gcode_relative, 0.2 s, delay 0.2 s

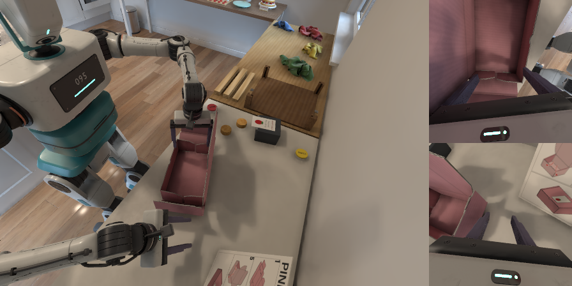R 573 -272 74, 43 41 -81, 31 -90 -29, 62. L 481 67 89, -3 0 -100, -94 -35 3, 128. Base. Camera 652 -439 740, -9 63 -77, 97 24 8

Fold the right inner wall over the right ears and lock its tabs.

T1 G91 G1 X0.0 Y22.7 Z6.9 A5.7 B0.2 C3.6 S61.9
T2 G91 G1 X0.0 Y0.0 Z0.0 A0.0 B0.0 C0.0 S127.7
